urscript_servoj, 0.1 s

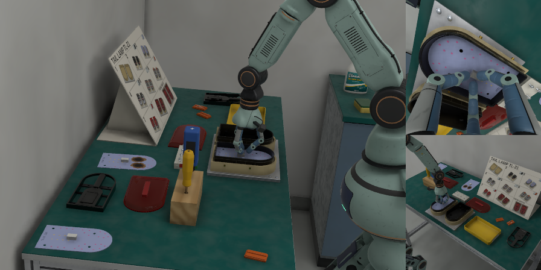R joints 18 26 121 5 24 -24, 379 -134 68, 2 -1 -100, 100 2 2, 14, tips 0 -16 143, 14 8 143, -11 6 142. Torso joints 275. Base. Camera 381 1595 871, 7 -91 -40, -99 -10 6
servoj([0.3185, 0.4456, 2.1157, 0.0856, 0.4258, -0.4136])
rq_move(230)
set_thumb([0.000, -0.016, 0.143])
set_index([0.014, 0.008, 0.143])
set_middle([-0.011, 0.006, 0.142])
set_torso([0.275])
set_base([0.000, 0.000, 0.0000])

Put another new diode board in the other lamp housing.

servoj([0.3189, 0.4251, 2.1141, 0.0806, 0.4484, -0.4090])
rq_move(255)
set_thumb([0.000, -0.014, 0.142])
set_index([0.010, 0.006, 0.141])
set_middle([-0.009, 0.005, 0.141])
